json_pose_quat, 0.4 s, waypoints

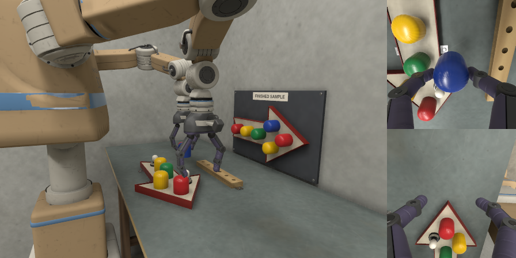R 320 -250 151, 0 0 -100, -100 -1 0, 75, tips 0 -46 146, 0 45 146. L 411 77 128, 0 0 -100, 100 0 0, 44, tips 0 30 145, 0 -30 146. Base. Camera 56 -773 351, 41 90 -16, 91 -42 0
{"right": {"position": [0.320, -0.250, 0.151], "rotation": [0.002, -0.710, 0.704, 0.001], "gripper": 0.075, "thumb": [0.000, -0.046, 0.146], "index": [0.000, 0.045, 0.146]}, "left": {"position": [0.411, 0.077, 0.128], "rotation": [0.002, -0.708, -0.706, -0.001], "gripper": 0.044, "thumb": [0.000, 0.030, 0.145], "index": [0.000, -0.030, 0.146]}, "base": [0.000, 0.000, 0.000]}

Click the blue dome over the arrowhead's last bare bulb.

{"left": {"gripper": 0.029, "thumb": [0.000, -0.004, 0.130], "index": [0.000, 0.019, 0.120]}, "base": [-0.007, 0.014, -0.078]}
